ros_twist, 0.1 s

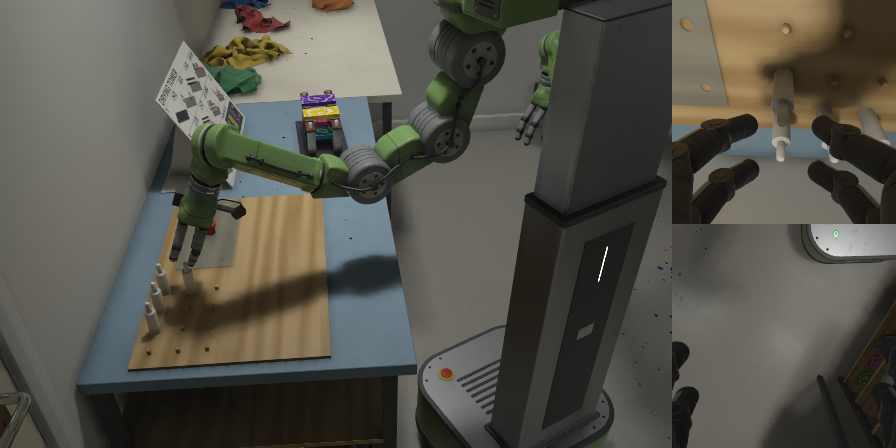R 337 -310 22, 0 0 -100, 0 100 0, 126, tips 18 -74 147, 18 74 147, -18 74 147, -18 -74 147. L 209 774 119, 16 37 -91, -91 41 0, 37, tips 19 27 147, 18 -26 147, -18 -26 147, -18 26 147. Base. Camera -830 936 887, 73 -35 -58, -47 -88 -5

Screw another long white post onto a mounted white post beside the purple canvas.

right_twist: {linear: {x: 0.000, y: 0.000, z: 0.000}, angular: {x: 0.00, y: 0.00, z: 0.00}}
right_gripper: {position: 0.126}
right_thumb: {thumb_x: 0.000, thumb_y: 0.000, thumb_z: 0.000}
right_index: {index_x: 0.000, index_y: 0.000, index_z: 0.000}
right_middle: {middle_x: 0.000, middle_y: 0.000, middle_z: 0.000}
right_ring: {ring_x: 0.000, ring_y: 0.000, ring_z: 0.000}
left_twist: {linear: {x: 0.008, y: 0.011, z: -0.040}, angular: {x: 0.00, y: 0.00, z: 0.00}}
left_gripper: {position: 0.037}
left_thumb: {thumb_x: 0.000, thumb_y: 0.000, thumb_z: 0.000}
left_index: {index_x: 0.000, index_y: 0.000, index_z: 0.000}
left_middle: {middle_x: 0.000, middle_y: 0.000, middle_z: 0.000}
left_ring: {ring_x: 0.000, ring_y: 0.000, ring_z: 0.000}
cmd_vel: {linear: {x: 0.000, y: 0.000}, angular: {z: 0.00}}
